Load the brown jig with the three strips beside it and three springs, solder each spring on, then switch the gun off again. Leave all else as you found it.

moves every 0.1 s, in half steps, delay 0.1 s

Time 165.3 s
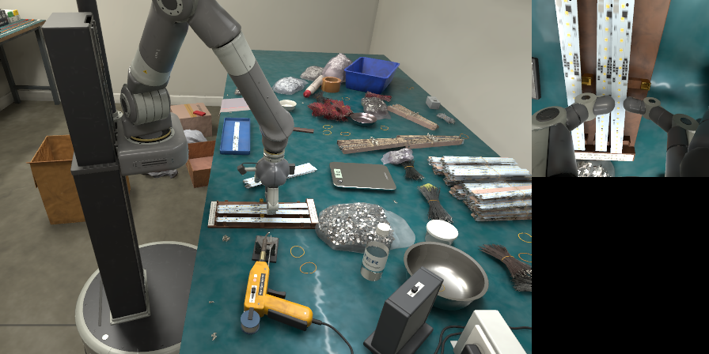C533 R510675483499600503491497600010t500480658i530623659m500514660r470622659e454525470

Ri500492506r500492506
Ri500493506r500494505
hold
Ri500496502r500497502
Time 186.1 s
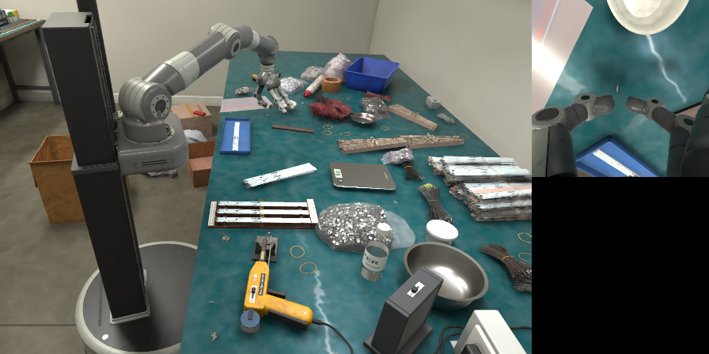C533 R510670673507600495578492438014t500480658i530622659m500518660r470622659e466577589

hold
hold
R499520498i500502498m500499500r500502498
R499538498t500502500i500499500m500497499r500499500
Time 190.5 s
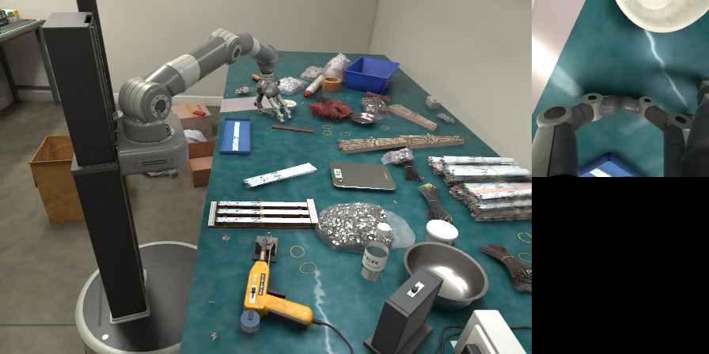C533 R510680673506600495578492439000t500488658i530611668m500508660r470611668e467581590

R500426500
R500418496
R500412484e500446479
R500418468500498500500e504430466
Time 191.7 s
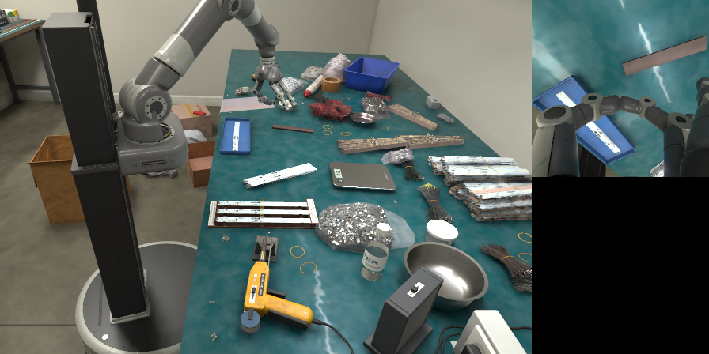C533 R509653633508600496587491451000t500488658i530611668m500508660r470611668e466534555

R498500377498488501500
R498500377498488501500
R498498377498486501500e480458424
R497498376499486503500
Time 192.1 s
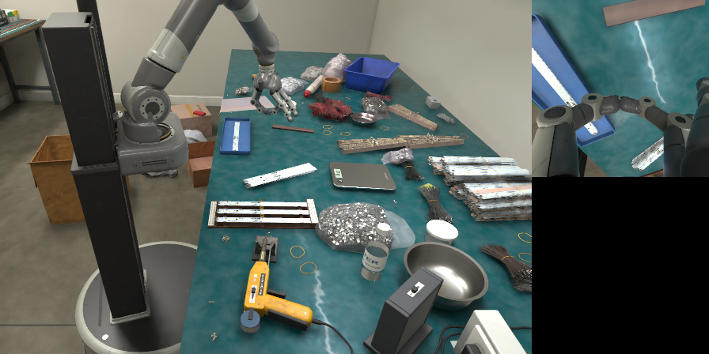C533 R509653606509600497591491460000t500488658i530611668m500508660r470611668e461523538

R499500375499488503500
R498500377498488501500
R498500377498486501500
R500500376498486501500
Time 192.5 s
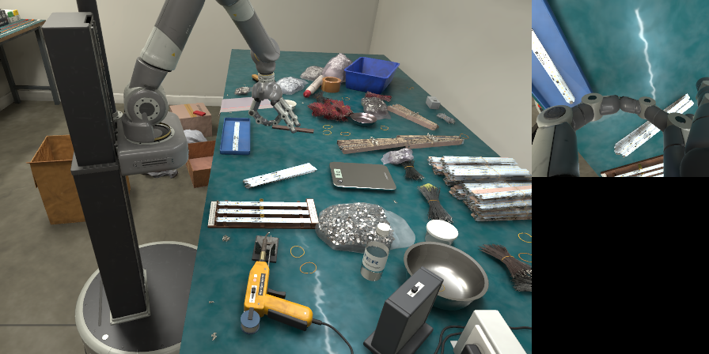C533 R508653579509600498595491470000t500488658i530611668m500508660r470611668e453516524

R500500376498488501500
R498500377498488501500
R498500377498488501500
R498500377500486500500
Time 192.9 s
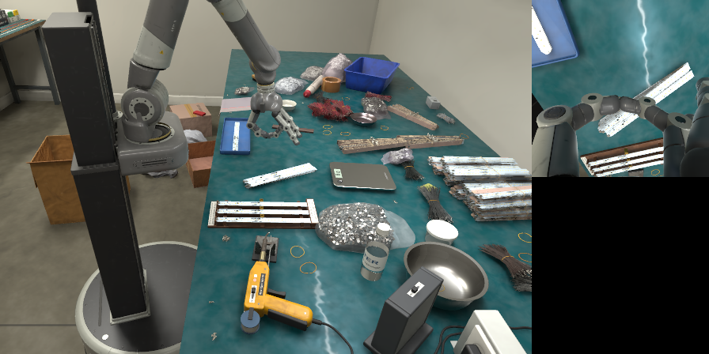C533 R508653551509600499598491480000t500488658i530611668m500508660r470611668e444511515

R498500377500486500500
R498498377498488501500
R498500377498488501500
R498500377497486499500
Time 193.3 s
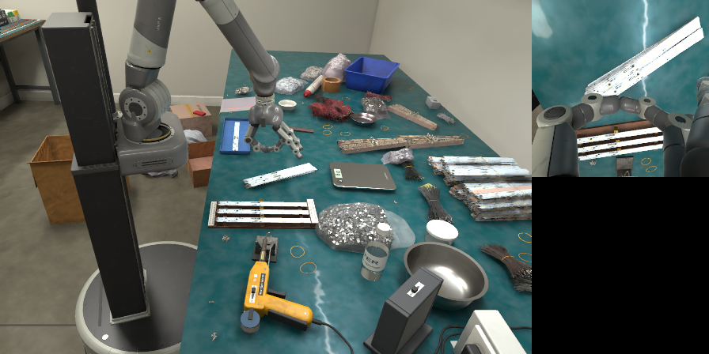C533 R507653524509600500599491490000t500488658i530611668m500508660r470611668e437510509

R497500376497486499500
R498502377498486501500
R500518393498488501500
R500548427
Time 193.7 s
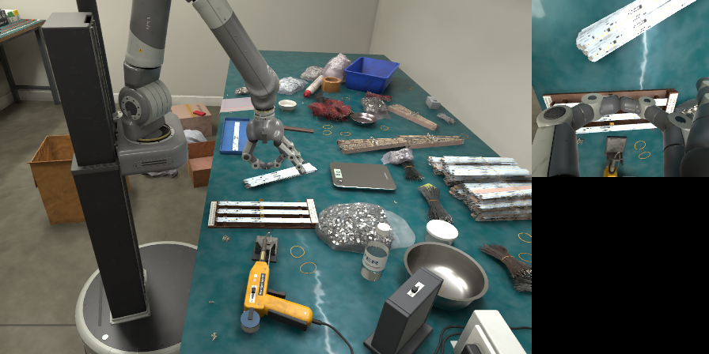C533 R507654498509600501600491501000t500488658i530611668m500508660r470611668e438510503

R499570462497496499500e560524455
R500570488
R500552500
R500526504
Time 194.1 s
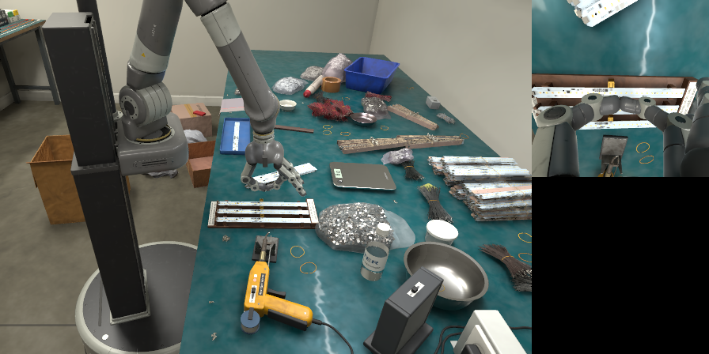C533 R507667490509600501600491503000t500488658i530611668m500508660r470611668e450515495

hold
R500500500500500500500
hold
R500500500
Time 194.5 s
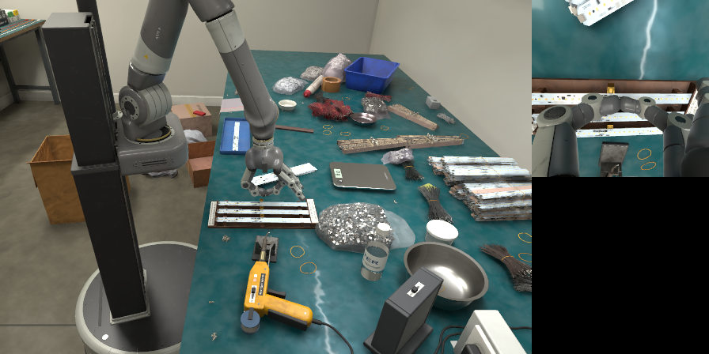C533 R507669490509600501600491504000t500488658i530611668m500508660r470611668e451515494

hold
hold
hold
hold
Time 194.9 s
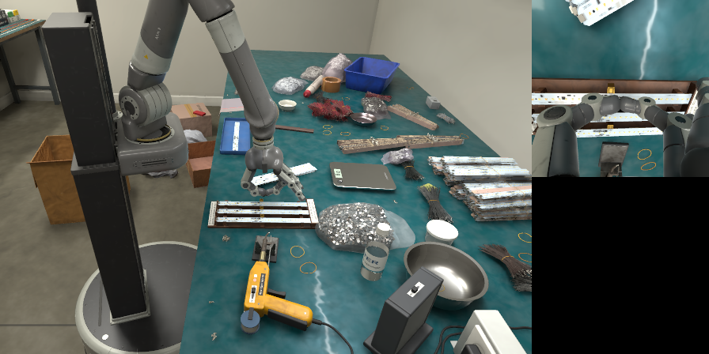C533 R507669490509600501600491504000t500488658i530611668m500508660r470611668e451515494

hold
hold
hold
hold
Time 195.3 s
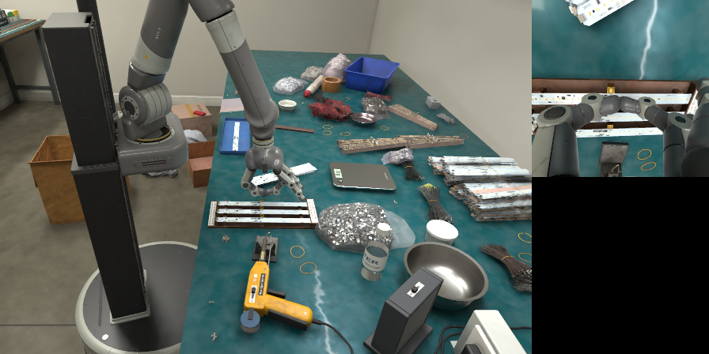C533 R507669490509600501600491503000t500488658i530611668m500508660r470611668e451515495

hold
hold
hold
hold
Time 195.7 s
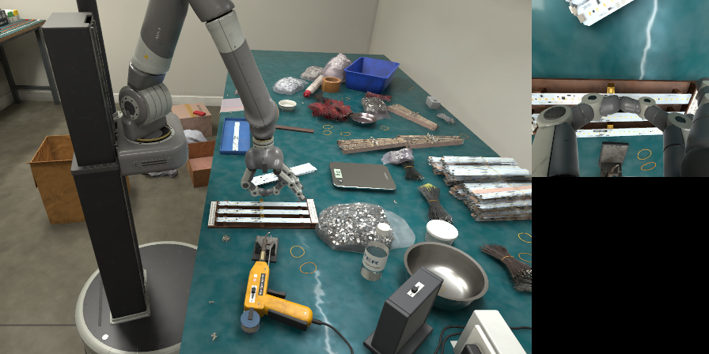C533 R507669490509600501600491503000t500488658i530611668m500508660r470611668e451515495

hold
hold
hold
hold
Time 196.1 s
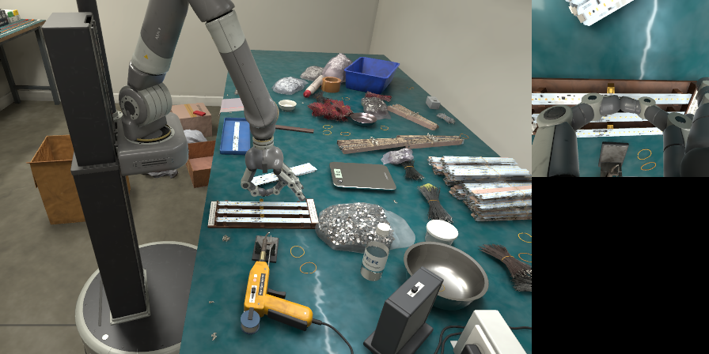C533 R507669490509600501600491503000t500488658i530611668m500508660r470611668e451515495

hold
hold
hold
hold
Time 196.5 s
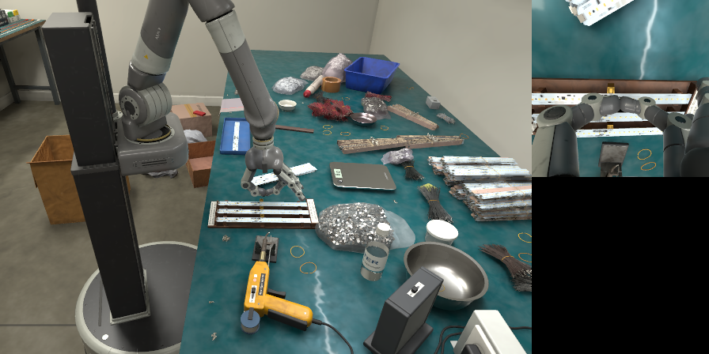C533 R507669490509600501600491503000t500488658i530611668m500508660r470611668e451515495

hold
hold
hold
hold
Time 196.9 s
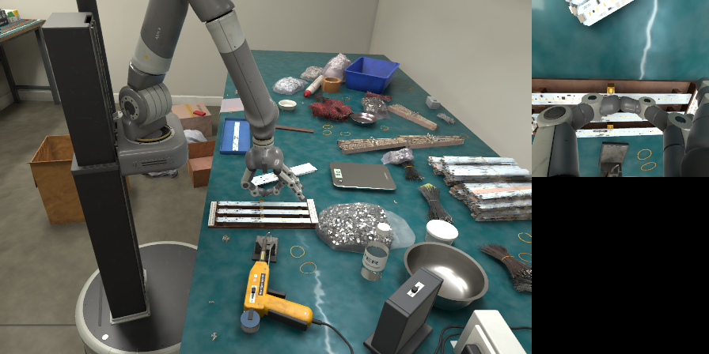C533 R507669490509600501600491503000t500488658i530611668m500508660r470611668e451515495

hold
hold
hold
hold
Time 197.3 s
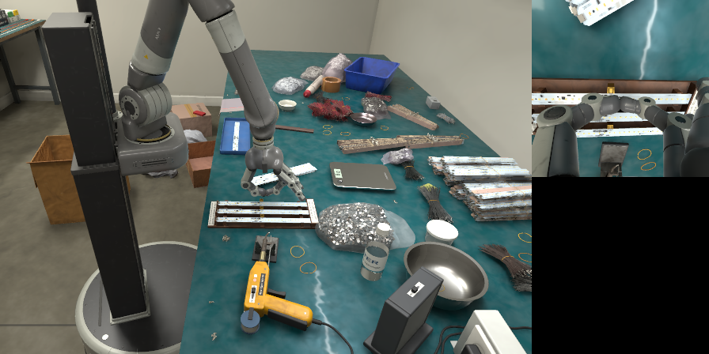C533 R507669490509600501600491503000t500488658i530611668m500508660r470611668e451515495

R489514501
R481526499
R486526499
R494520501
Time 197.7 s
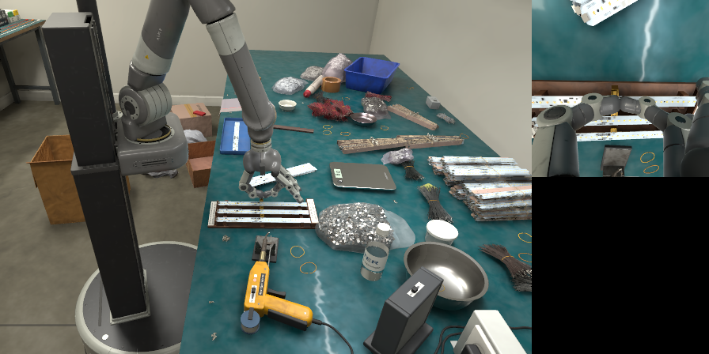C533 R504673490509600501600491503000t500488658i530611668m500508660r470611668e453517493

R499510503
hold
hold
hold
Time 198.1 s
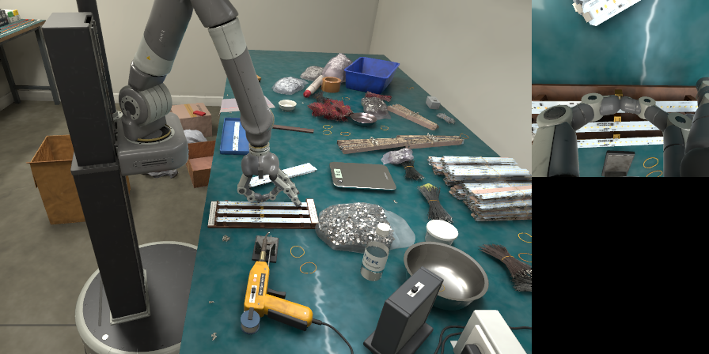C533 R504675490509600501600491504000t500488658i530611668m500508660r470611668e454517493

hold
hold
Rt500501499m500498499
Rt500501500m500499500
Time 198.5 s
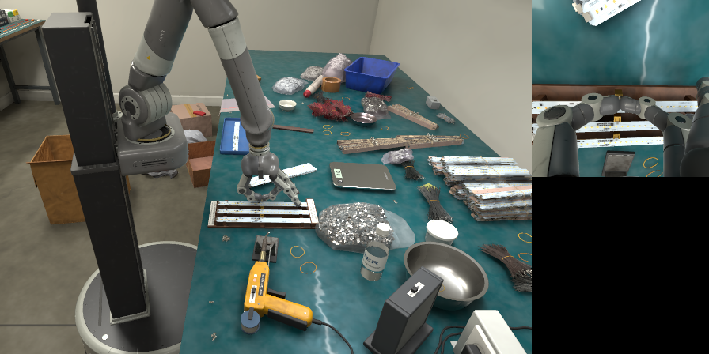C533 R504675490509600501600491504000t500488658i530611668m500508660r470611668e454517493

Rt500499500m500501500
Rt500497500m500503500
Rt500496500m500504500
Rt500491500i500505496m500509500r500505497
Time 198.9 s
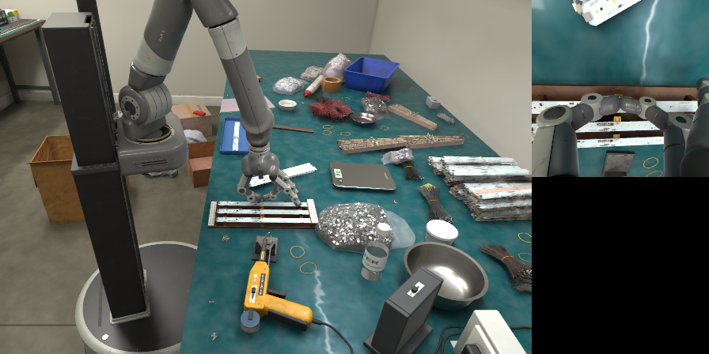C533 R504675490509600501600491504000t500487658i530611668m500510660r470611668e455517493

Rt500490501i500509493m500507500r500509493
Rt500491501i500511492r500510492
Rt500497501i500509493r500508493
Rt500501500r500506495
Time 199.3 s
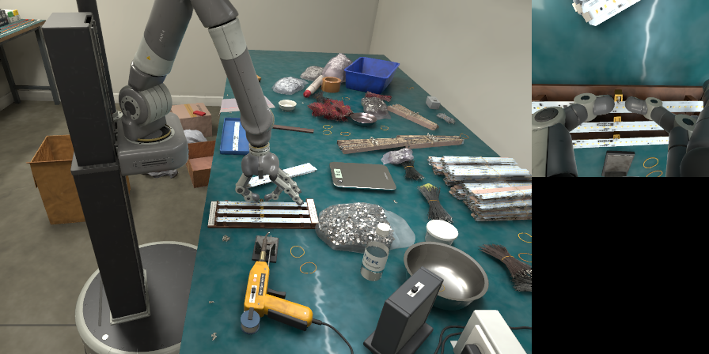C533 R504675490509600501600491503016t500478658i530621660m500517660r470620661e455517493

Ri500502498
Ri500502498
Rt500502500
hold
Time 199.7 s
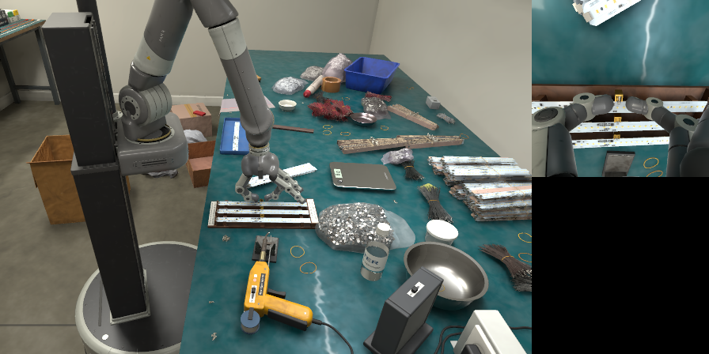C533 R504675490509600501600491503015t500479658i530624657m500517660r470624657e455517493

hold
Rt500502499
Rt500503499
hold
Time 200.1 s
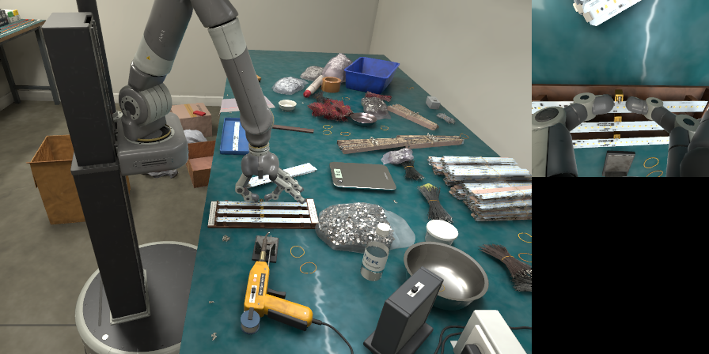C533 R504675490509600501600491503015t500479659i530625657m500517660r470624657e454517493

hold
hold
Rt500503498
hold
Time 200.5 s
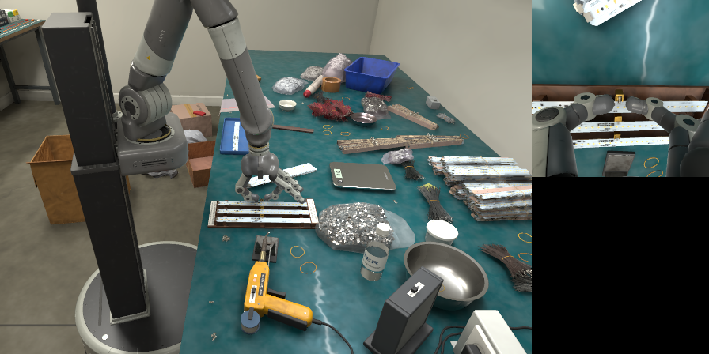C533 R504675490509600501600491503015t500479659i530625657m500517660r470624657e454517493

hold
Rt500503498
hold
hold
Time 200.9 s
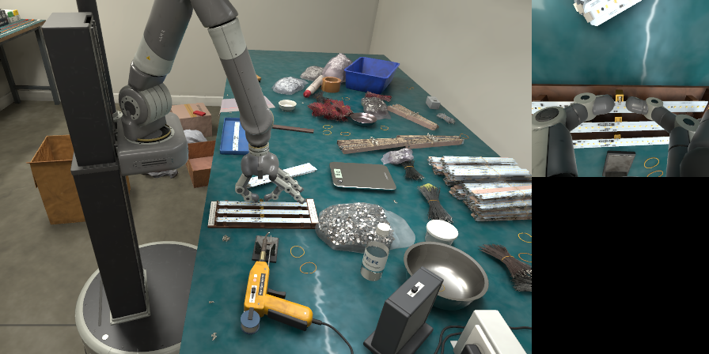C533 R504675490509600501600491503014t500480658i530625657m500517660r470624657e454517493

Rt500503498
hold
hold
hold
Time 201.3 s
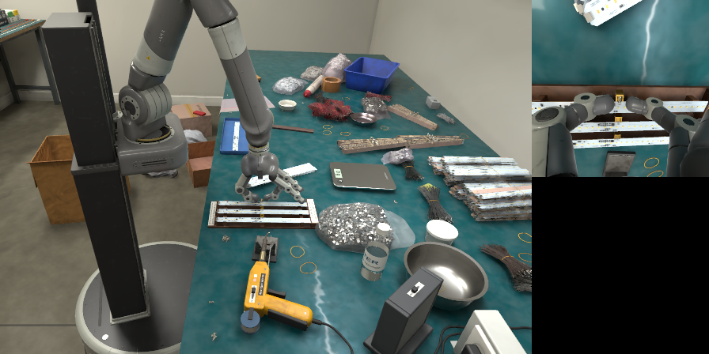C533 R504675490509600501600491503014t500480658i530625657m500517660r470624657e454517493

hold
Rt500504498
hold
hold
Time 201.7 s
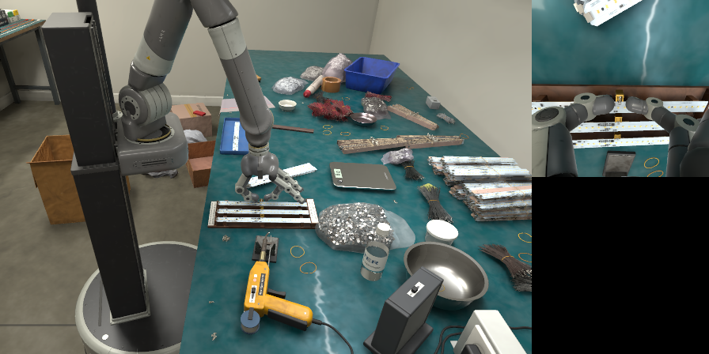C533 R504675490509600501600491503014t500480658i530625657m500517660r470624657e454517493

hold
hold
hold
hold
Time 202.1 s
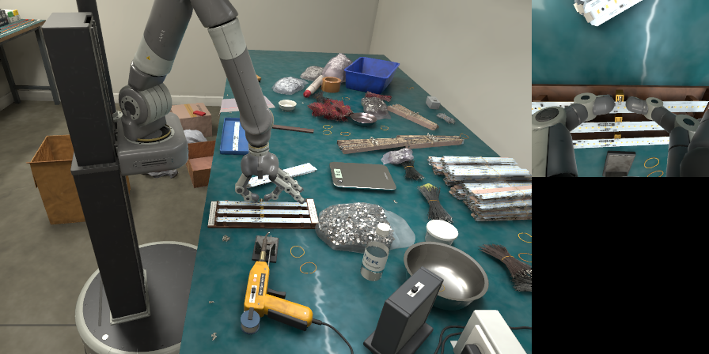C533 R504675490509600501600491503014t500480658i530625657m500517660r470624657e454517493

hold
hold
hold
hold
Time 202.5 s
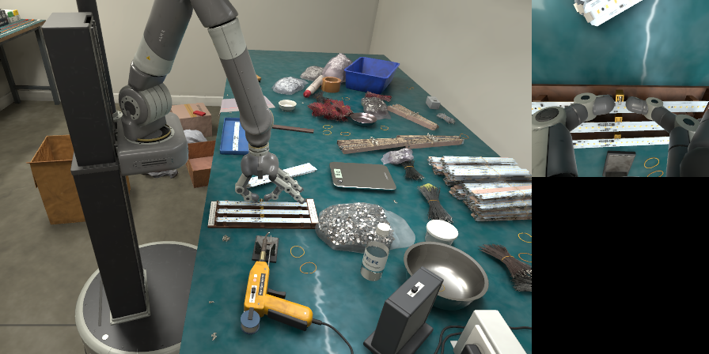C533 R504675490509600501600491503014t500480658i530625657m500517660r470624657e454517493

hold
hold
hold
hold
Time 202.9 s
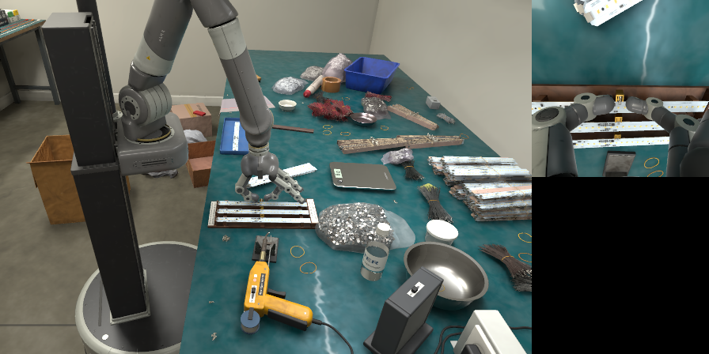C533 R504675490509600501600491503014t500480658i530625657m500517660r470624657e454517493

hold
hold
hold
hold
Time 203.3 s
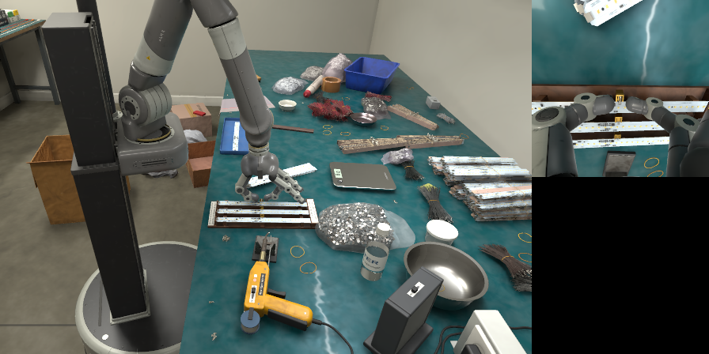C533 R504675490509600501600491503014t500480658i530625657m500517660r470624657e454517493

hold
hold
hold
hold
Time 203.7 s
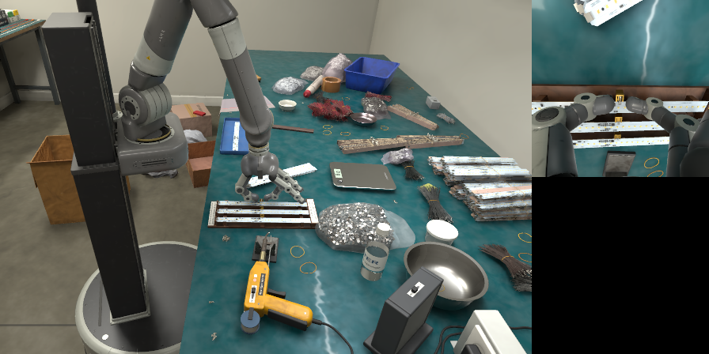C533 R504675490509600501600491503014t500480658i530625657m500517660r470624657e454517493

hold
hold
hold
Rt500505498
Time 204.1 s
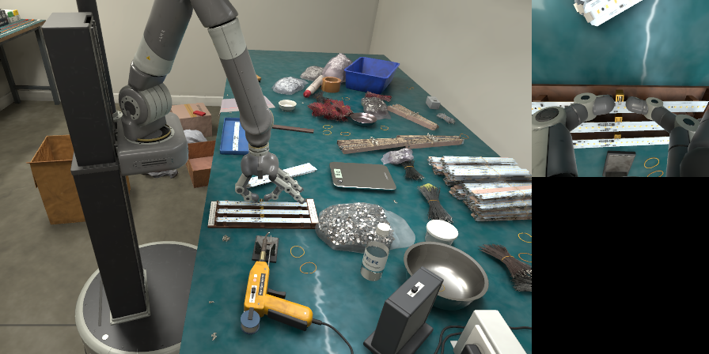C533 R504675490509600501600491503014t500480658i530625657m500517660r470624657e454517493

hold
hold
Rt500504498
hold
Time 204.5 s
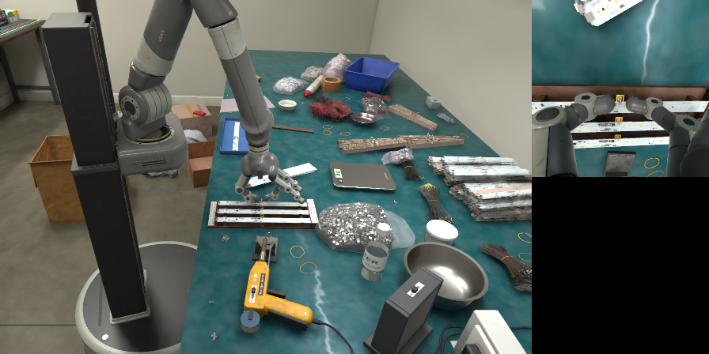C533 R504675490509600501600491503014t500480658i530625657m500517660r470624657e454517493

hold
hold
hold
hold
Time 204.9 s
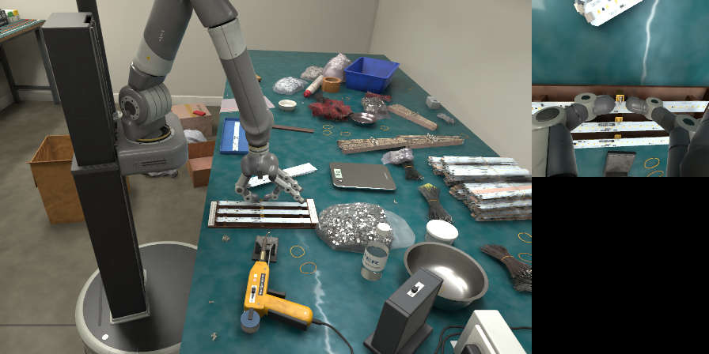C533 R504675490509600501600491503014t500480658i530625657m500517660r470624657e454517493

hold
hold
hold
hold
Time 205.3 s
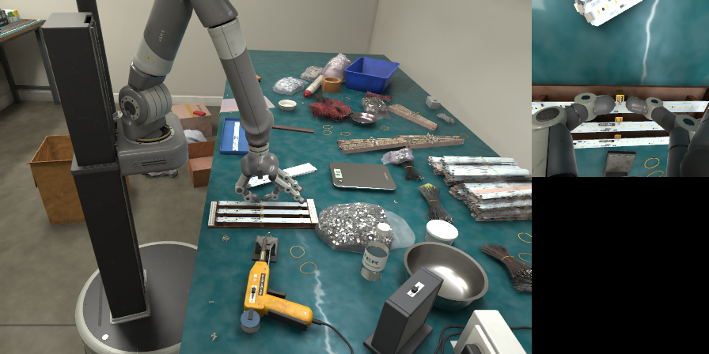C533 R504675490509600501600491503014t500480658i530625657m500517660r470624657e454517493

hold
hold
Rt500503498
hold
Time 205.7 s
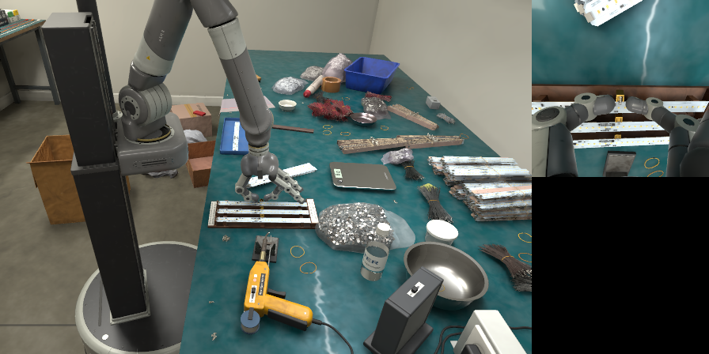C533 R504675490509600501600491503014t500480658i530625657m500517660r470624657e454517493

hold
hold
hold
hold
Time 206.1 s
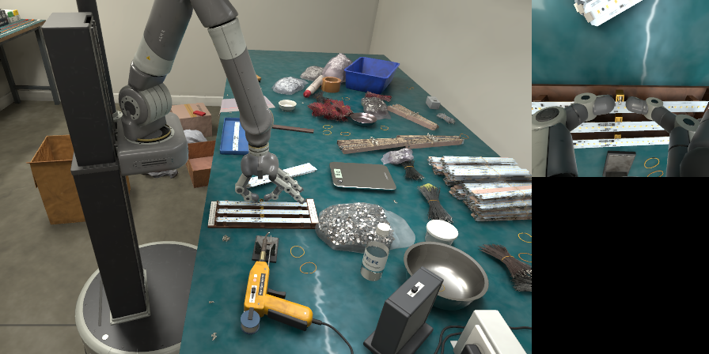C533 R504675490509600501600491503014t500480658i530625657m500517660r470624657e454517493

hold
hold
hold
hold
